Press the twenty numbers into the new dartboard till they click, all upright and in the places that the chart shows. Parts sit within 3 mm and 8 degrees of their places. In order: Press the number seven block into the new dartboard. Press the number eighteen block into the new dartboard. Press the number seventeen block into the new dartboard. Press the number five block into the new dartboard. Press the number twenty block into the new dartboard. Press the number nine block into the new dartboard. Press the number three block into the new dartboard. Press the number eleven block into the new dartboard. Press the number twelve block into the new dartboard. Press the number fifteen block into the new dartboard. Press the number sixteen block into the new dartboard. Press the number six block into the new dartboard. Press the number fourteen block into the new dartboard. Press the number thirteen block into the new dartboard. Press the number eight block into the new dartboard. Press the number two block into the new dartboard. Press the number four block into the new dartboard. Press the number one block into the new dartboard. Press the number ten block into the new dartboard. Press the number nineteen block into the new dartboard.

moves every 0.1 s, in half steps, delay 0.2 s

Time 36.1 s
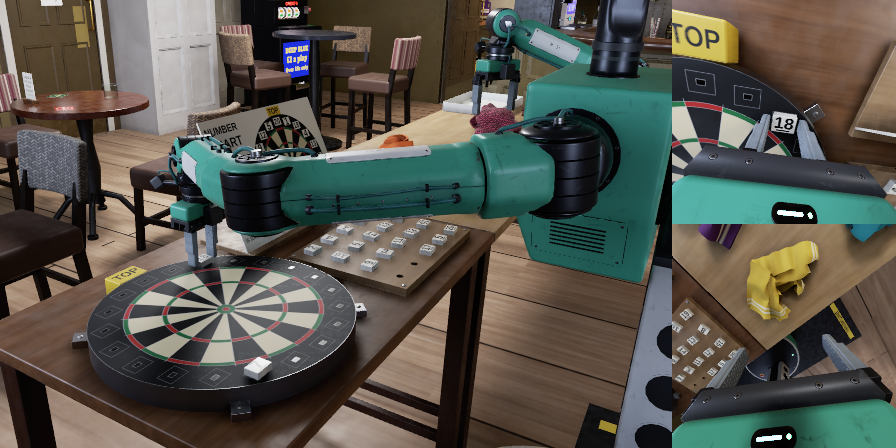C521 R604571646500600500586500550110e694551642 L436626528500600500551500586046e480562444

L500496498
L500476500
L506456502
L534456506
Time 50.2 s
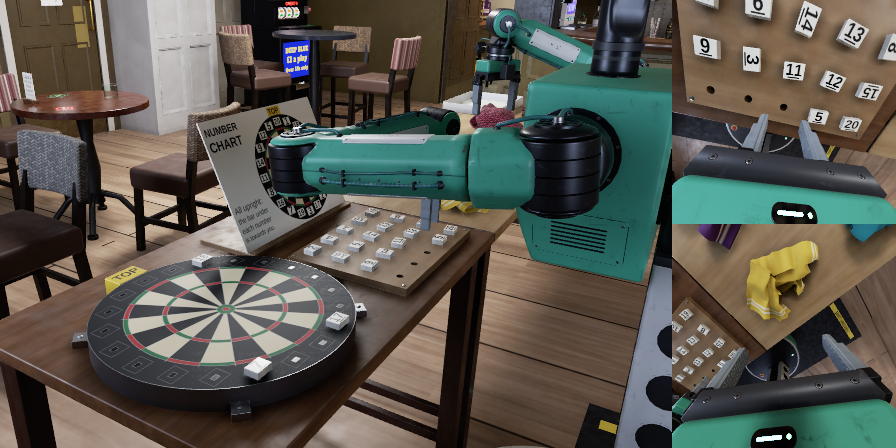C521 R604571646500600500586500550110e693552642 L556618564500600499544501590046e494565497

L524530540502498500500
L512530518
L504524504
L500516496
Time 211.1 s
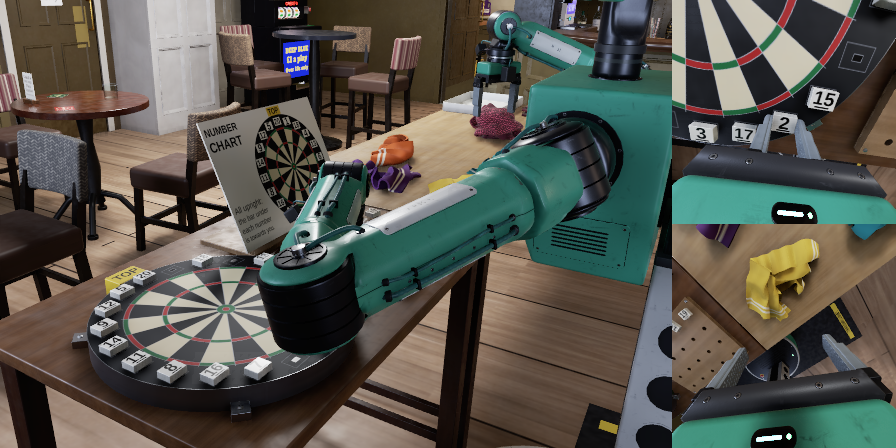C521 R604572646500600500586500550110e693553642 L505627487500600500550500586033e498574394

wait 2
L500498500
hold
L500496500
hold
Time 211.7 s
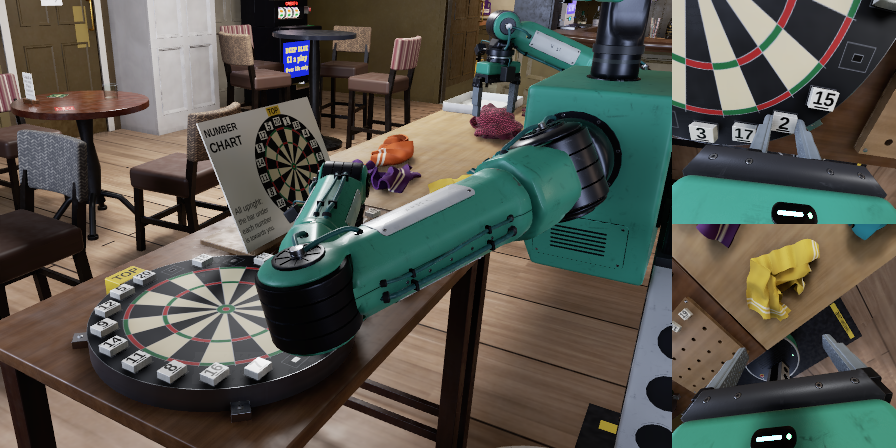C521 R604572646500600500586500550110e693553642 L505627487500600500550500586033e498574394

hold
L502502498
R502502498
hold
hold
L502502498500500500513
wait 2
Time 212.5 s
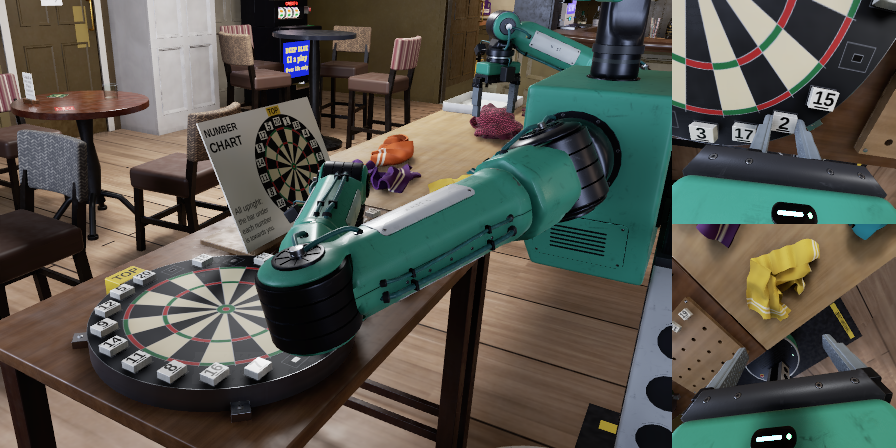C521 R604572646500600500586500550110e693552642 L505627487500600500550500586034e498574394

hold
L502492498
L500470498
L498456510
L498462536
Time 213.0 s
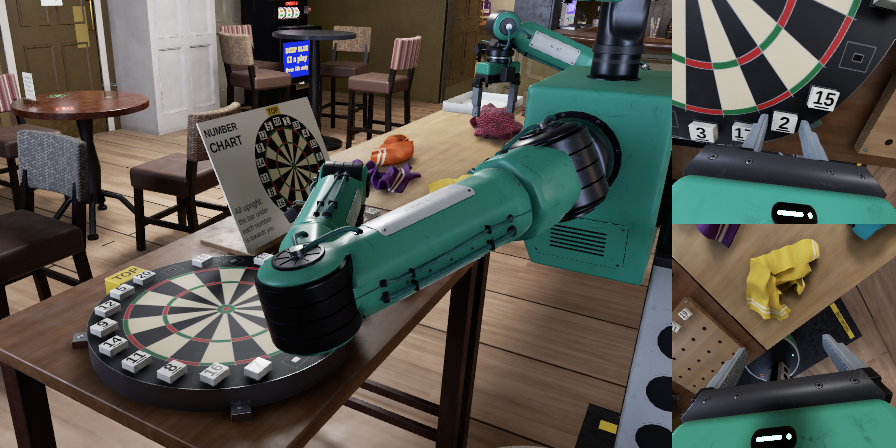C521 R604572646500600500586500550110e693552642 L505625487500600500550500586046e498573394

L496476566
L494486592
L494492606
L496496610
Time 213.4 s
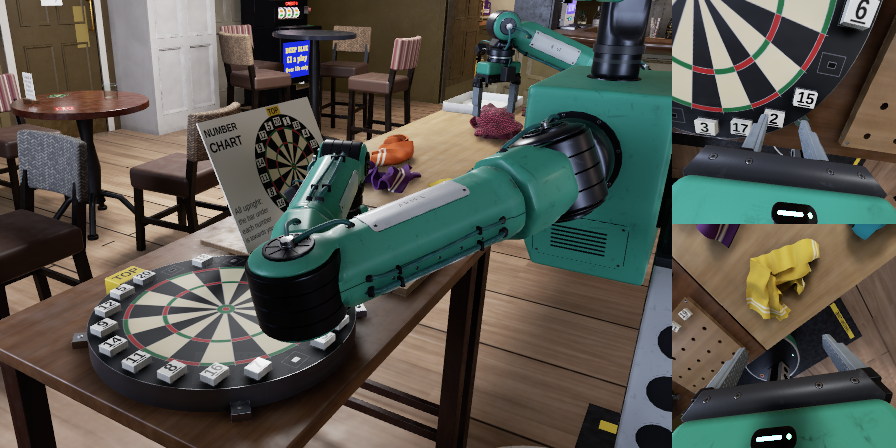C521 R604572646500600500586500550110e693552642 L504618496500600500550500586046e491575408

L496500610e468514624
L494500612
L492500612
L494500610
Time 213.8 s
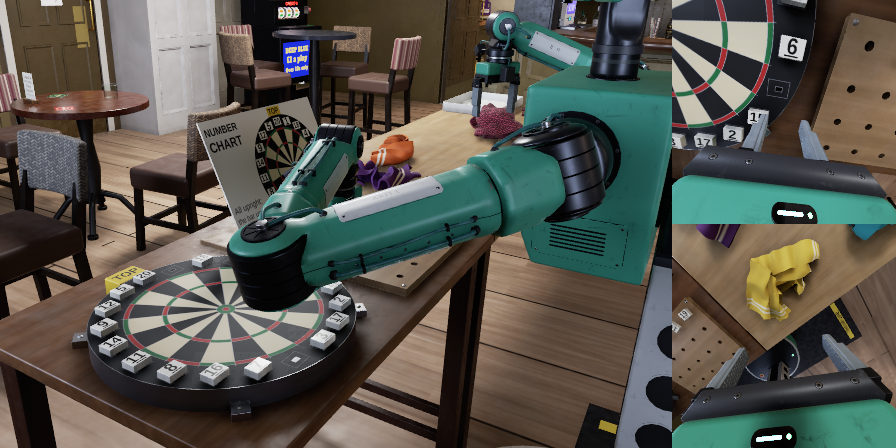C521 R604572646500600500586500550110e693553642 L502617523500600499550500586046e484578433

L494500610
L494500608
L494502608
L494506606
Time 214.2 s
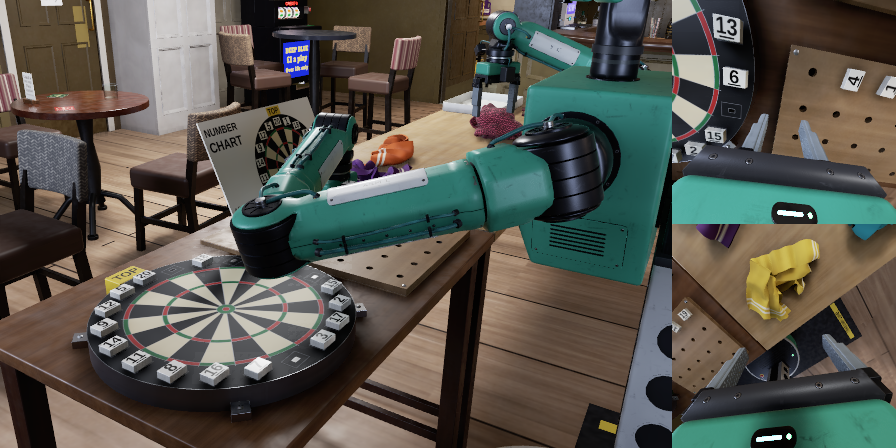C521 R604572646500600500586500550110e693553642 L501617543500600499550501586046e483579457

L494514596e520496596
L494522576
L496528550
L498530522
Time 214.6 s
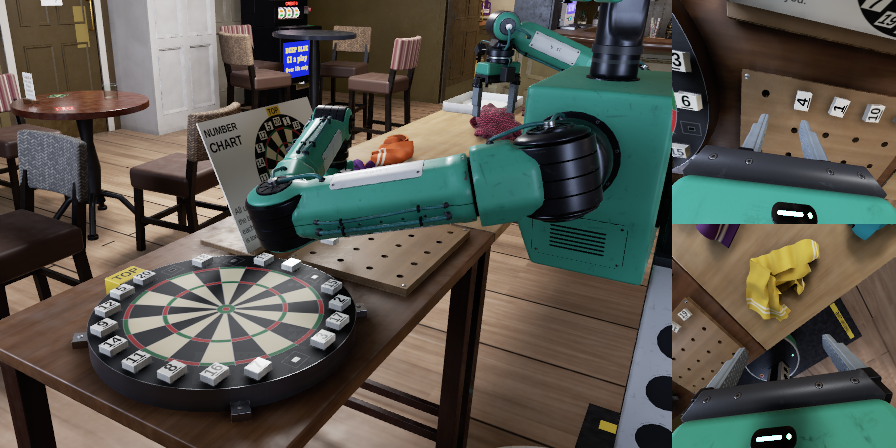C521 R604572646500600500586500550110e694552642 L499619567500600499550501586046e487578475

L498526504
L498516496502498500500
L500508496
hold
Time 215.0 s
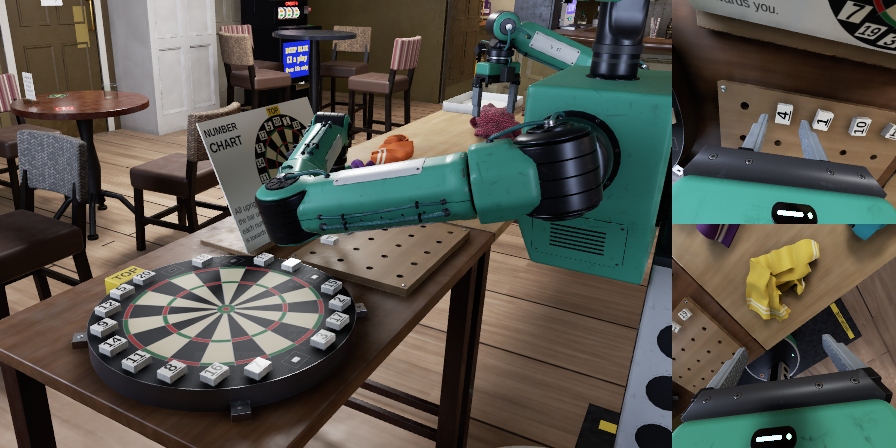C521 R604572646500600500586500550110e694552642 L498624570500600500550500587046e488580478

hold
hold
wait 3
L502500494
hold
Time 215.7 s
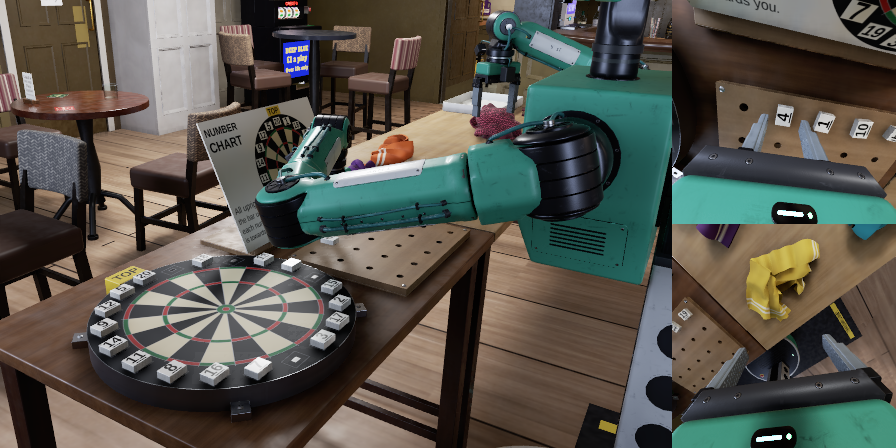C521 R604572646500600500586500550110e694552642 L498625570500600500550500587046e488580478

hold
hold
L504518496
L504532496
